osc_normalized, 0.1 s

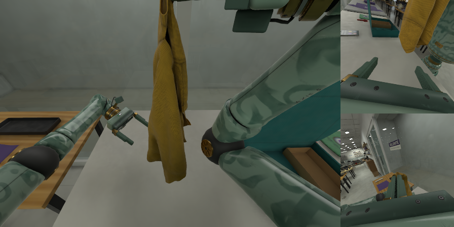R 391 -16 609, 52 85 -4, 85 -52 -1, 3. L 527 130 183, -41 -82 -40, -90 45 0, 102. Base. Head 0 39. Camera 151 0 591, 78 0 -63, 0 -100 0

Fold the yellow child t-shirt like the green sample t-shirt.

[0.000, 0.000, 0.000, 0.000, 0.000, 0.000, 0.99, -0.073, -0.059, 0.002, -0.022, 0.001, 0.005, -0.69, 0.000, 0.000, 0.000, 0.000, 0.000]
